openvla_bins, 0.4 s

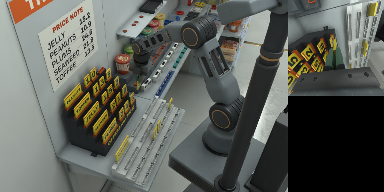R -22 -85 1419, -8 72 69, 91 33 -24, 5. Base. Camera 1897, 0 -75 -66

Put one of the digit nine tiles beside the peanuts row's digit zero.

70 84 113 136 118 138 0 128 128 128
